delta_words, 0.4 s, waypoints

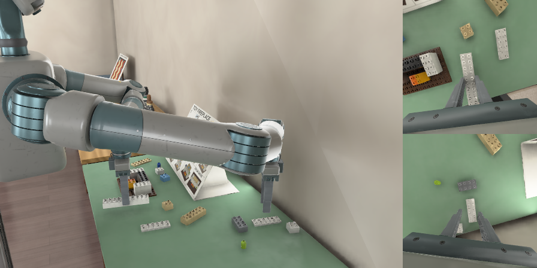R 210 600 982, 0 100 0, 4 0 100, 47. L -271 623 1061, 0 100 0, 22 0 -98, 30. Base. Camera 675, 0 34 94, 100 0 0

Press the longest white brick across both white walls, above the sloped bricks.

R right 81 down 8 near 36 ccw 12 L right 1 up 39 away 27 cw 13 close 30
